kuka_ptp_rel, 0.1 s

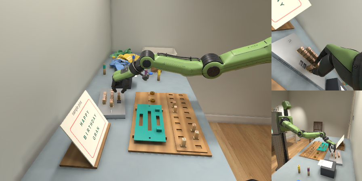R joints 59 26 38 -54 -7, 722 -505 70, 3 -33 -94, 96 -26 13, 11, tips 15 28 124, 15 63 126, 7 44 65, -11 41 58. Torso joints 616. Base. Camera 929 347 482, -30 -86 -42, -95 32 3

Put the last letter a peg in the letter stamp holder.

PTP_REL {A1 0.64, A2 0.24, A3 1.70, A4 -2.54, A5 -0.28}
GRIP(11.8)
SET_middle({middle_x 0.0, middle_y -0.2, middle_z 1.3})
SET_ring({ring_x -0.3, ring_y -0.8, ring_z 2.2})
